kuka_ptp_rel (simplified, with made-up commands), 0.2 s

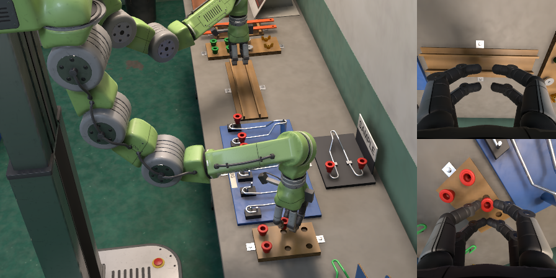R joints 9 9 22 73 133 131 69, 526 -268 60, 0 0 -100, 58 81 0, 19, tips 18 -16 147, 18 19 147, -18 7 143, -18 -6 143. L joints 29 14 26 69 126 140 6, 498 429 108, 0 0 -100, 1 100 0, 16, tips 19 16 130, 18 -16 131, -18 -16 131, -18 16 131. Torso joints 779. Base. Camera 261 -1222 1179, 5 76 -65, 99 -11 -4

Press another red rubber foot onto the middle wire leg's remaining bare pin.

R: PTP_REL {A1 -0.57, A2 -1.81, A3 5.24, A4 1.16, A5 -5.82, A6 8.33, A7 -5.24}
R: GRIP(3.4)
R: SET_ring({ring_x 0.0, ring_y -1.0, ring_z 0.4})
